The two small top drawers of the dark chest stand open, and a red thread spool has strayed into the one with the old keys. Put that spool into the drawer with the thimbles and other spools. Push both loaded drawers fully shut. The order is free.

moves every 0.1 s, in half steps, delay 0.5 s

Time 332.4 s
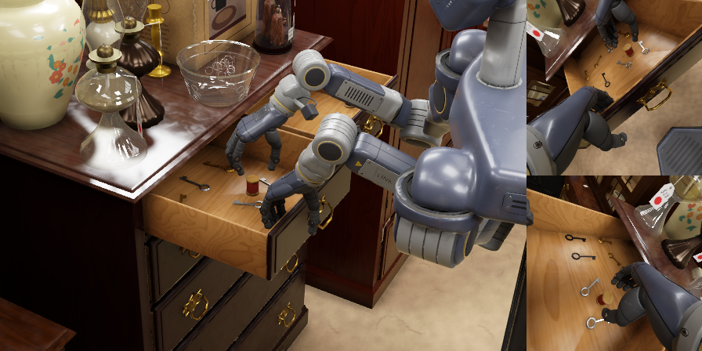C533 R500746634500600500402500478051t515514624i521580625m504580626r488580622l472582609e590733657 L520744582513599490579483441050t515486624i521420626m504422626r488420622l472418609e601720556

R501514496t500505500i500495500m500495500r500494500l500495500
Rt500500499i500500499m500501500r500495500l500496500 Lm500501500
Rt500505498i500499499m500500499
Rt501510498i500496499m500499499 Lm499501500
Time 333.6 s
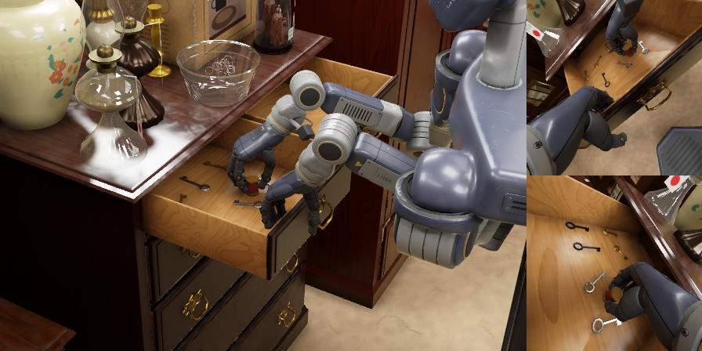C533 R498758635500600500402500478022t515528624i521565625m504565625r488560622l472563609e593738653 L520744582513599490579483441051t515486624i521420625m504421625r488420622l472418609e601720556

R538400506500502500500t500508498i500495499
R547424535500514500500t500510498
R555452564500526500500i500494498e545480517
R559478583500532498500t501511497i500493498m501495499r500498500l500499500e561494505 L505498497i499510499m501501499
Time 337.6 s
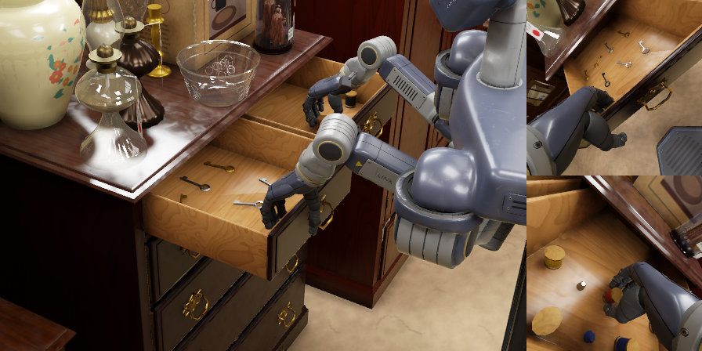C533 R539758701500600500413500549033t515523624i522570626m504571626r488571622l472573609e618740646 L520744582513599490579483441051t515486624i521421625m504420625r488420622l472418609e601720556

Le454552477
Le452546476
Le452542476
Re489508496 Le466530483
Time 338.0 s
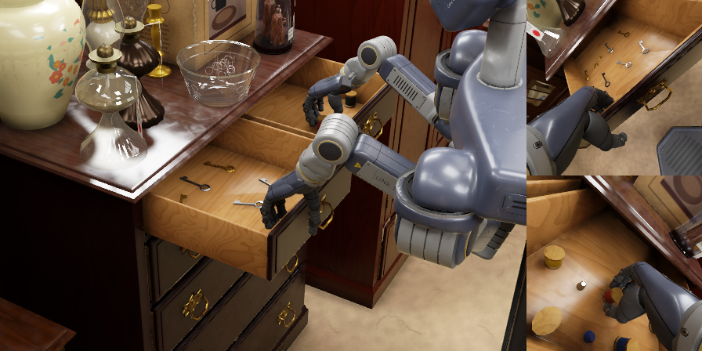C533 R539758701500600500413500549033t515523624i521571626m504571626r488572622l472573609e618740646 L520744582513599490579483442051t515486624i521421625m504420625r488420622l472418609e598726554

Re468524486 Li501509498
Re452532478
Re448530477
Re450524478
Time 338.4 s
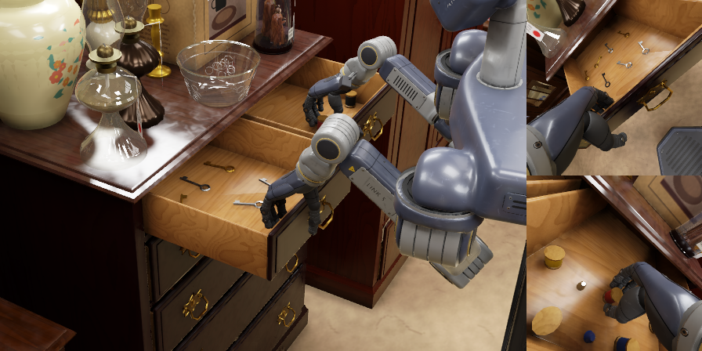C533 R539758701500600500413500549033t515523624i521571626m504571626r488572622l472573609e618739646 L520744582513599490579483441051t515486624i520421626m504420625r488420622l472418609e588737548

Re451520480
Re451518482
Re453514484
Re455510483 L505498497
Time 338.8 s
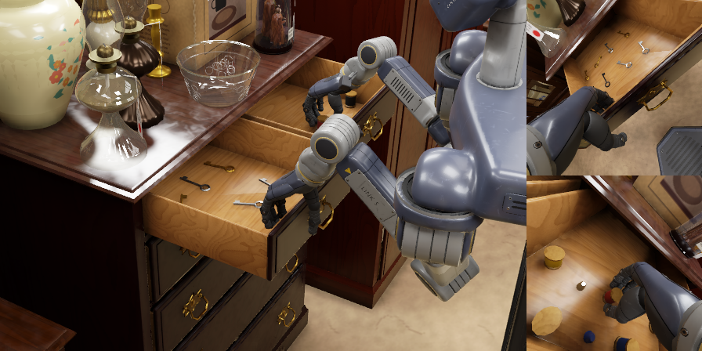C533 R539758701499600500413499549033t515523624i521571626m504571626r488572622l472573609e612744643 L520744582513599490579483441051t515486624i521421625m504420625r488420622l472418609e584741546

Re456508485 Li499509499
Re456506485
Re456504487
Re456502487 Li500509499
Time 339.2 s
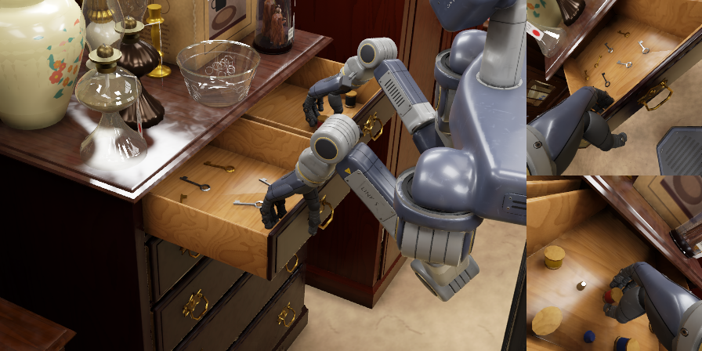C533 R539758701500600500413499549033t515523624i521571626m504571626r488572622l472573609e601749638 L520744582514599490579483441051t515486624i521421625m504420625r488420622l472418609e584741546

Re456500487
Re458498487
Re458496487
Re457494489
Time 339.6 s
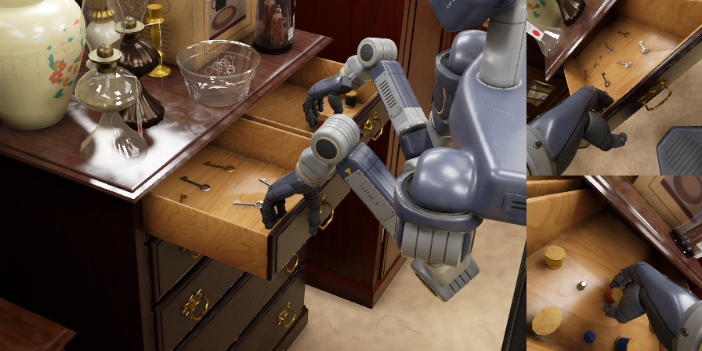C533 R539758701500600500413499549033t515523624i521571626m504571626r488572622l472573609e591751635 L520744582514599490579483441051t515486624i521421625m504420625r488420622l472418609e584741546

Re455492489
Re455490489
Re453488490
Re450486488
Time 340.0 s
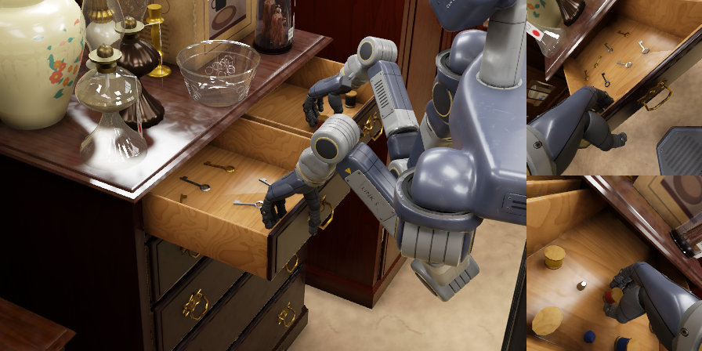C533 R539758701500600500413500549033t515523624i521571626m504571626r488572622l472573609e582751631 L520744582514599490579483441051t515486624i521421625m504420625r488420622l472418609e584741546

Re450482488
Re451478490
Re449476491 Li501509499
Re447472491
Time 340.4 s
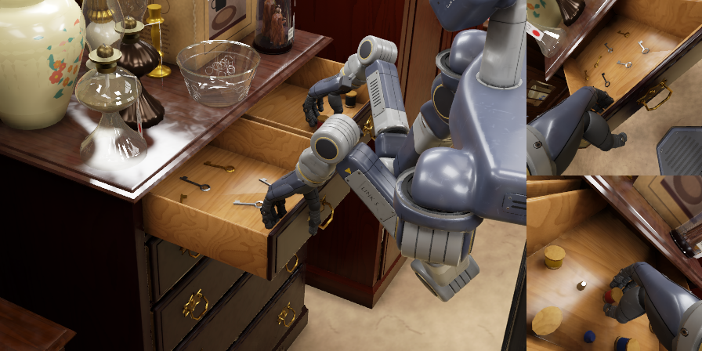C533 R539758701500600500413499549033t515523624i521571626m504571626r488572622l472573609e572750629 L520744582514599490579483441051t515486624i521421625m504420625r488420622l472418609e584741546

Re445464492 Lm500504499
R493492497e443458494 Li500520499m501510499
R491486496t500497500i500503500m500503500r500503500l501503500e444454496 L516500490i501527499m501516499r501511499
R501496494500500500500t500491500i500509500m500509500r500508500l501508500e500500502 L501498494500500500500i501534499m502523499r501515500
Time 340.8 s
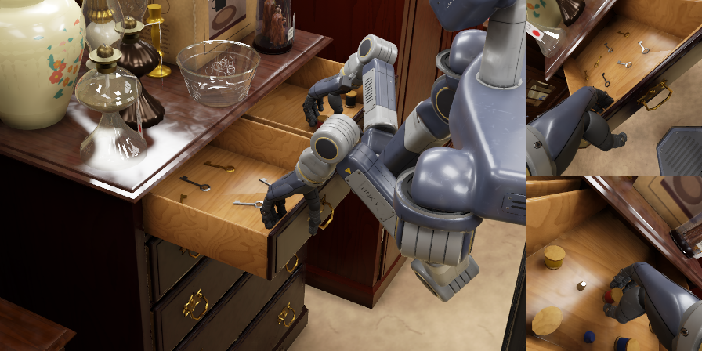C533 R539758701499600500413499549033t515523624i521571626m504571626r488572622l472573609e562746626 L520744582514599490579483441051t515486624i521421625m504420625r488420622l472418609e584741546

Rt500492500i500508500l500508500 L504498491i501540498m502527498r501519499l501511502
R503498493500500500500 Li500540496m501528496r501519499l500510502
Rr500502500 Li499539494m500527495r501520498l500509501
Li499540493m500528494r501520498l500508501
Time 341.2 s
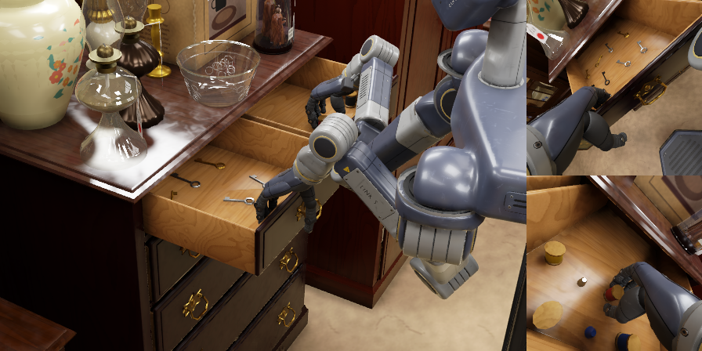C533 R540760701500600499413501549033t515523624i521571626m504571626r488572622l472573609e551740624 L517744583511599491580486442068t515486624i520403624m503404626r487407622l472411608e583740547

R501496496 Li499541492m500528493r501520497l500507501
Re511506506 Lm500529493r501520497
R499496496e500498502 Lm500529492r501520497
Lm500528491r500519497
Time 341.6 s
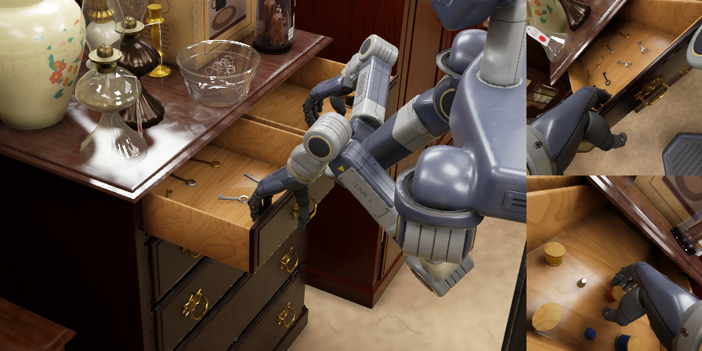C533 R540759701500600499413501549049t515515624i521579626m504580626r488579622l472581609e550739623 L515744584510599491580487441063t515486624i522408625m504409626r487412622l473415609e581740548

Lm500528491l499502500
R498494498 Lm501529491r500518496
Lm501529490l500501500
L525496482m501530490r501519496
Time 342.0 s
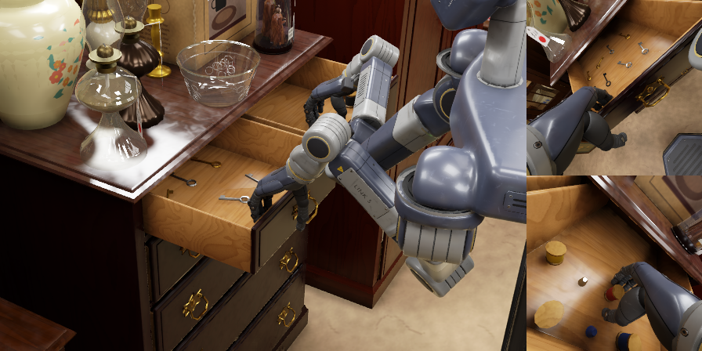C533 R540759701501600499413501549050t515514624i521579626m504580626r487580622l472582609e551739623 L514744584510599492580487441057t515486624i522413626m504415626r488417622l473420610e581740548

Ll500500499
Li498537491m500531489l500499500
Ri501501500 Lm500532489
Lm501532488r501519496l500499500
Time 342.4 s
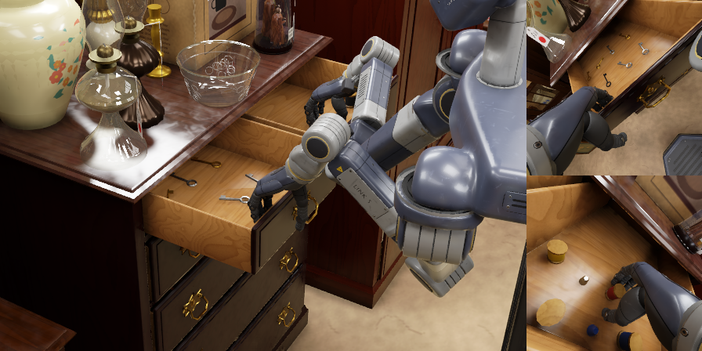C533 R541760701501600499413501549050t515514624i521579625m504579625r488580622l472582609e550739623 L514744585509599492580488441056t515486624i522414626m504416626r487419622l472421610e581740548

Re503502505 Lm502533488l500498500
Re522516507
Re541528509 Lr501520496
R504500501i499500500e548530512 Lr501516496
R502498502e548528512 L516496488i498527492m499523490r501510497
R504496499e548524512 L512494491i498521493m499516492r500506498
R505496497e547520510 Li499513496m499509495r499492502
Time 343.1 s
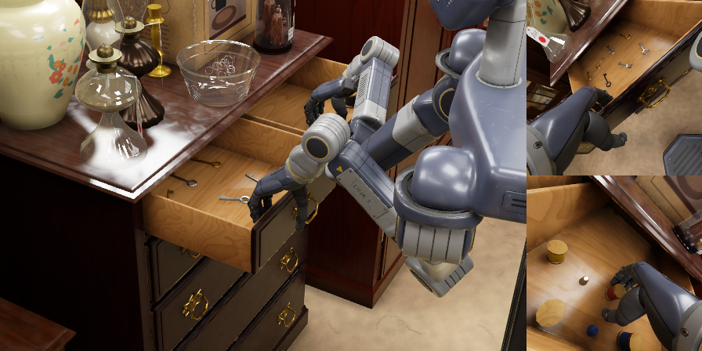C533 R540760701500600499413501549050t515514624i522580625m504580625r488580622l472582609e550739623 L514744585509599492580488441056t515486624i522415626m504417626r487419622l473419609e581740548

Re545516511 L507496494i500504499m500504497r499486504
Re543514511 Li500498501m500499500r499485503
Re543512511 Li500495502m500496502
Re533508509 Li501492503m500493504r500496500
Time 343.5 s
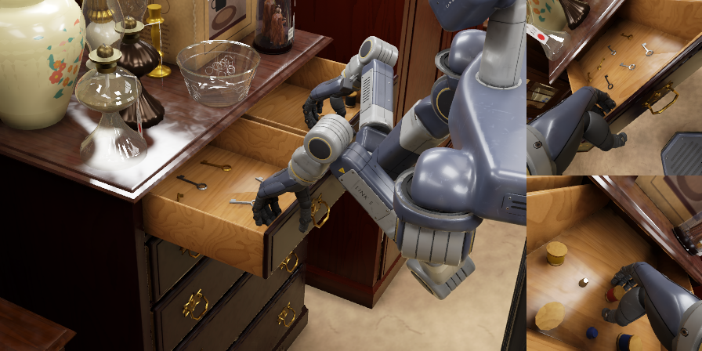C533 R540760701501600500413501549051t515514624i521580625m504580626r488580622l472582609e560745625 L516744583511599491580486441035t515486624i521435623m505437620r489436618l473418609e582740547

R500500498 Li501490502m500490504
Li501487502m500485506
R500498498 Li501489501m500486505
Li500492501m500490503
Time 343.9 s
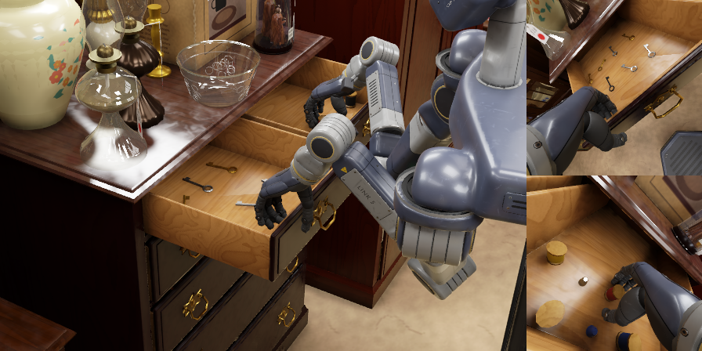C533 R541759701501600499413501549051t515514624i521580625m504580626r488580622l472582609e570749627 L517744583511599491580486441030t515486624i520440621m504442617r487424621l473418609e582740547

hold
R500480500 L491498506
R496452501 L475500518499500496500
R498432500503502505500 L459502527499502494500
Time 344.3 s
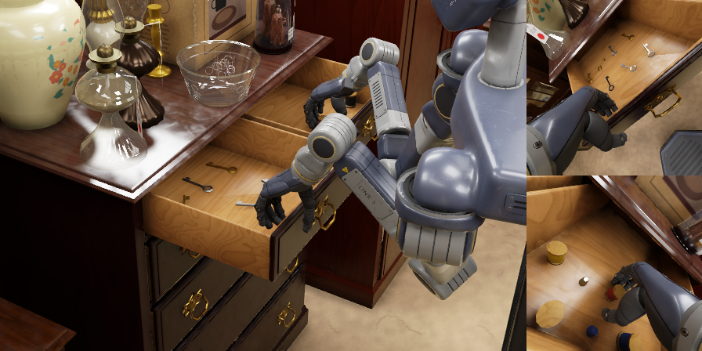C533 R541760701500600499413501549051t515514624i521580625m504580626r488580622l472582609e574750628 L517744583511599491580486442042t515486624i521428625m504430622r487421621l473418609e582740547

R503422495509504514500 L449502530
R510418492515504523500 L439498532t499493500
R516420490519504529500 L430498538t499489501e459466538
R525432491517506531500 L427498541t499487500
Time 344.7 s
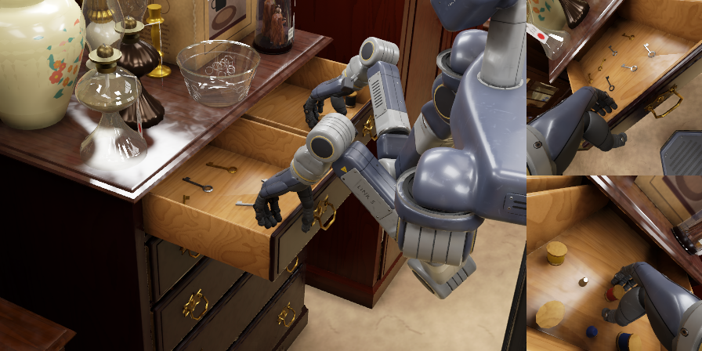C533 R540758701500600499413501549051t515514624i521580625m504580626r488580622l472582609e574750629 L516744583511599491580486442051t515487624i521421626m504421625r487421621l473418609e582740548

R533444491517508529500 L427498539t499485500
R556460492515510523500 L430498536t499485500
R582476492512514516500 L439498532t499484500
R601488492509516512500 L452498525t499484499
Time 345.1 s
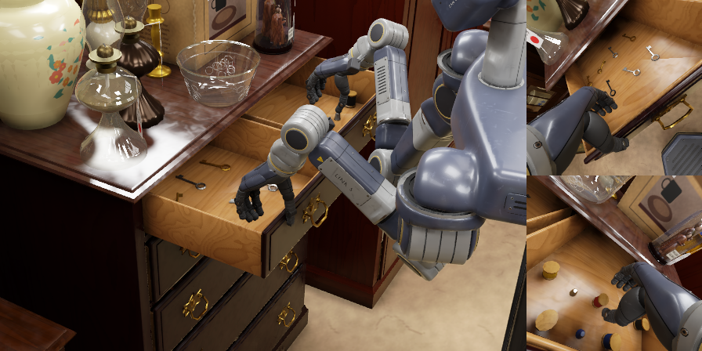C533 R541742701490599507415488551051t515514624i521580625m504580626r488580622l472582609e572747633 L506744590514598489579483441059t516495624i521420626m504421625r487421621l473418609e574735555

R609496493508516510500 L465500518
R611500492508518508500 L481484508t500486499
R611500492508518510500 L500460498
R601518492506514507500 L518438488502498502500e512476516
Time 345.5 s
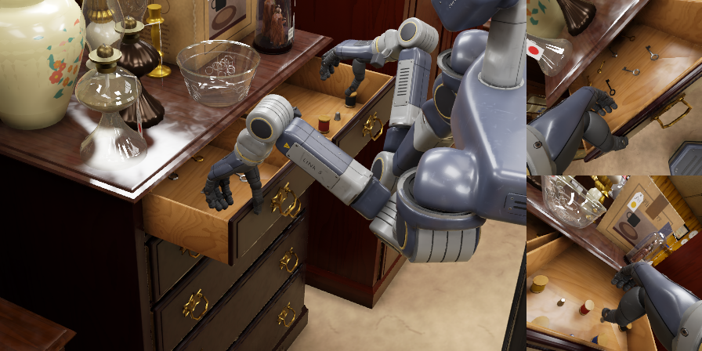C533 R548729700471593520423464552051t515514624i521580625m504580626r488580622l472582609e574749631 L491744598514598489579482441056t515491624i521420626m504421625r487421621l473418609e564727561

R587546493 L537424480503498503500
R559574497495498495500 L561436468504494507500t500496499
R527594500489492488500 L583466457506488511500t500507500
R506604499486488485500 L591502456509486512500t500510501
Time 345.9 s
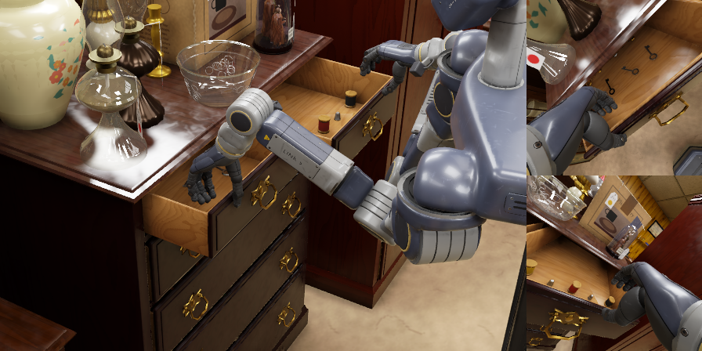C533 R571728699466589531434454559051t515514624i521580625m504580626r488580622l472582609e580752629 L484743602514598489579482441050t515486625i521420626m504421625r487421621l473418609e558723564

R498604498486486485500 L585532457509486512500t500509501e581570439
R498590500489488486500 L560560466506490509500e564570429
R500570500492490490500 L531584481t500502500
R500544498494494493500 L510596492
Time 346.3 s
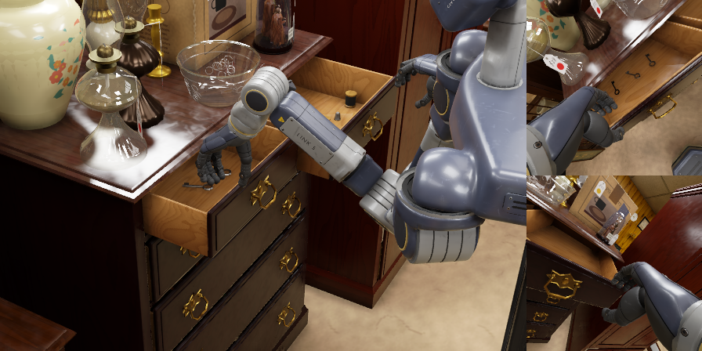C533 R589737698466588534438452562051t515514624i521580625m504580626r488580622l472582609e586754626 L491729599511599492581486443040t515475624i521420626m504421625r487421621l473418609e563721566

R500516498 L503596497
R500500498 L502584498
L502564498
L503538497e505512474
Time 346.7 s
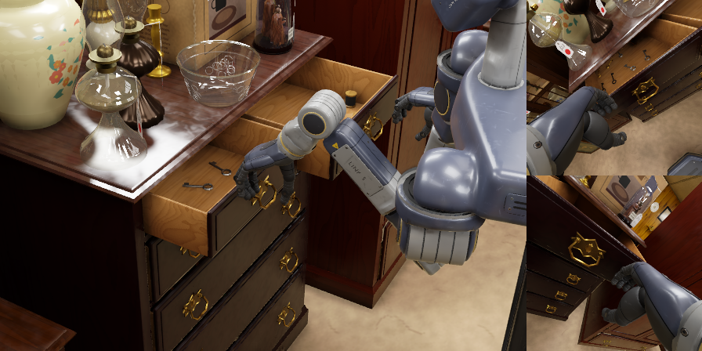C533 R590760698473594522427465559051t515514624i521580625m504580626r488580622l472582609e587756619 L508735591502600499587497450050t515485625i521420626m504421625r487420621l473418609e579735553

L502514498
hold
hold
L502498498
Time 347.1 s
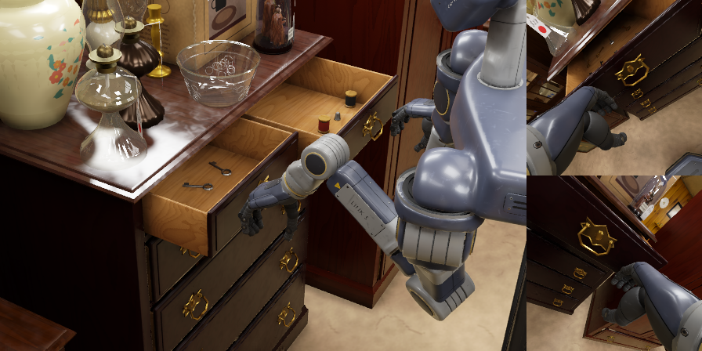C533 R590766698476595519425469558051t515514624i521580625m504580626r488580622l472582609e588757618 L509756590503600499587497451050t515486625i521420626m504421625r487420621l473418609e581747538

hold
hold
R500498500 L503496497
hold
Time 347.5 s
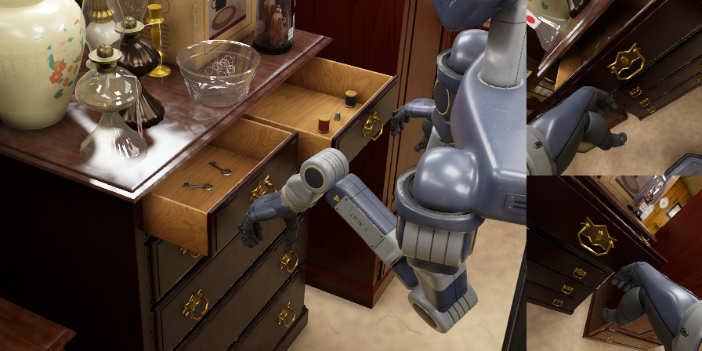C533 R590766698476595519425469558051t515514624i521580625m504580626r488580622l472582609e588757618 L509761590503600499587497451050t515486625i521420626m504421625r487421621l473418609e581748535

hold
R498498498 L500500498
R485498505 L487500505
R470500515 L474498512
R460500521500498500500 L469500517500500502500
R456498524500496500500 L467502517503500503500
R443498531500494500500 L463502518506500507500
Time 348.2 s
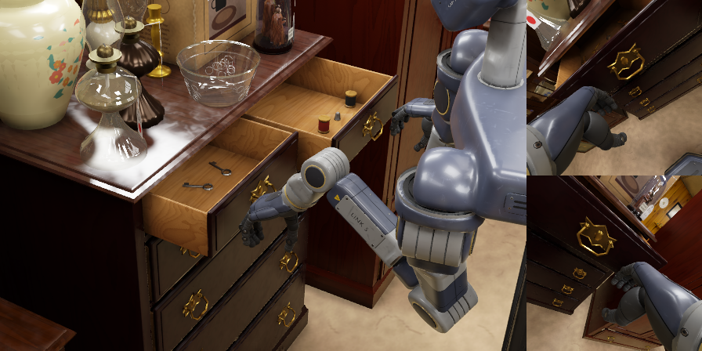C533 R590766698476595519425469558051t515514624i521580625m504580626r488580622l472582609e588756618 L509760590503600499587497450050t515486625i521420626m504421625r487420621l473418609e582748535

R431500540500494500500 L452506525506500511500m500496500
R420500544500494498500m500505500 L441508531507500515500m500494500
R414500545500492498500m500506500 L436510534510500516500m500493500e484496512
R414500545500492498500m500507499 L434510537512500518500m500492500e482494512
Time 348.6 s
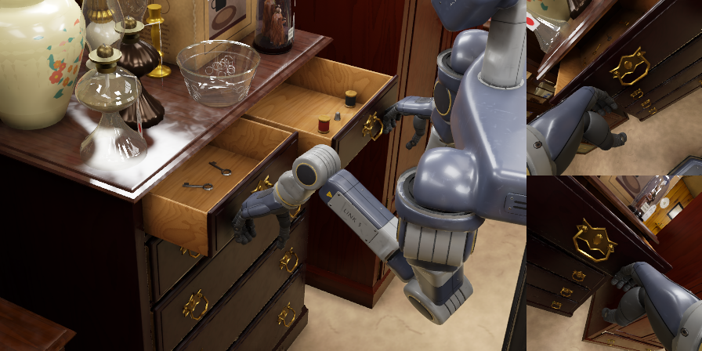C533 R584766701476595519425469558050t515514624i521580625m504578626r488580622l472582609e587756618 L504761592502600499587497450050t515486625i521420626m504421625r487420621l473418609e579747539

R416498545500492498500m500507499 L434510535510500518500m500492500e480496511
R415498543500492498500m500507500 L439510532510500516500e478496511
R417498543500492498500m500508500 L445508528509500514500m500493500e480494511
R424496537502492498500 L452506525509500512500
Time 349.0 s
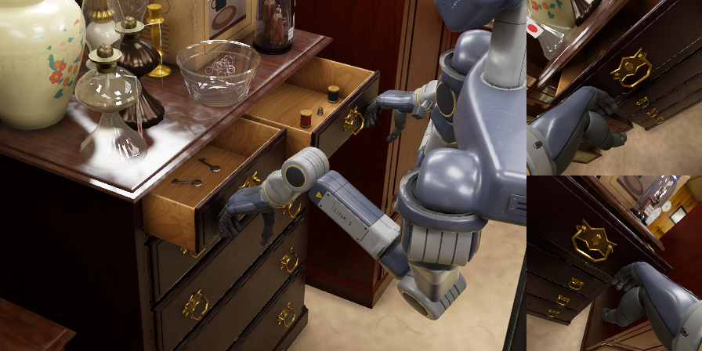C533 R572766709474595518423468555048t515514624i521580625m504576625r488580622l472582609e584755622 L496762598494600503587506451048t515486625i521420626m504425625r487420621l473418609e576746541

R433496531502492498500 L462504521506500511500
R446496524m501507500 L470502515506500509500
R457496518 L478500511m501495500
R468496511502496500500 L483500506
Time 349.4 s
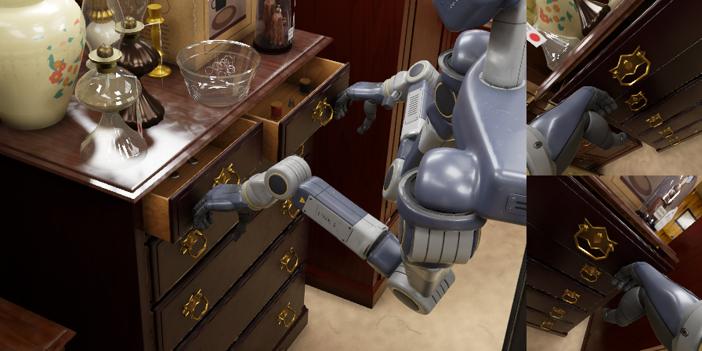C533 R555766719473595517421469552049t515514624i521580625m504577625r488580622l472582609e579751629 L482764605482598510585521452050t515486625i521420626m504421625r487420621l473418609e572745543

R475496507 L487498505500502502500
R479496505500496498500m502505500 L489498505
R480494504 L489498506
R480496504 L487496507m500496500
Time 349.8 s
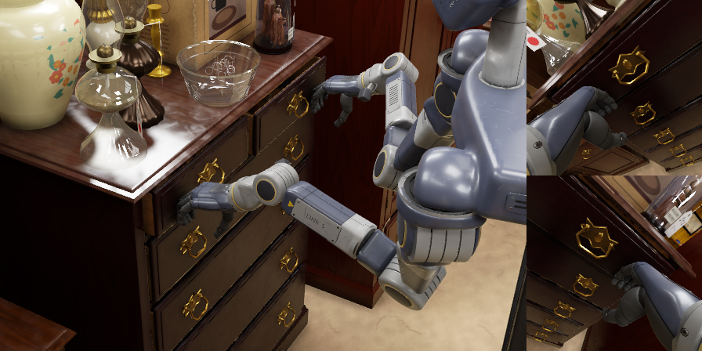C533 R542766726473595516419469549051t515514624i521580625m503580625r488580622l472582609e575747635 L474766610474595515583530453051t515486625i521420626m504420625r487420621l473418609e569744544

R480496504 L487496507
R480496504 L487498505
R479498505 L485498507500500498500
Lm500492500
